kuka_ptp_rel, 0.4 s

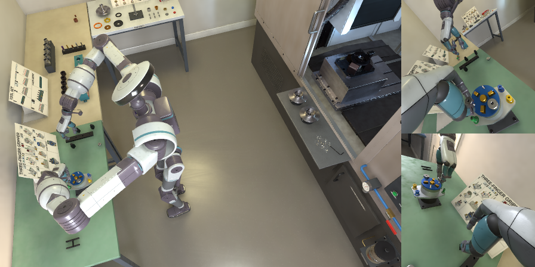R joints 91 74 -101 124 64 -43 25, 543 -268 190, -1 0 -100, 83 56 -1, 19, tips 22 30 153, 22 86 155, 9 54 92. L joints 108 37 -125 104 123 -30 -48, 588 29 165, 2 0 -100, -1 100 0, 9, tips 22 -37 153, 23 -77 155, 9 -56 78. Torso joints 569. Base. Camera -76 993 1805, -11 -52 -84, -96 28 -5

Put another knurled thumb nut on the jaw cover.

R: PTP_REL {A1 -0.01, A2 -0.04, A3 0.00, A4 -0.05, A5 0.03, A6 0.00, A7 -0.02}
R: GRIP(19.0)
L: PTP_REL {A1 -0.27, A2 -0.03, A3 -0.03, A4 -0.03, A5 -0.21, A6 0.17, A7 0.03}
L: GRIP(0.0)
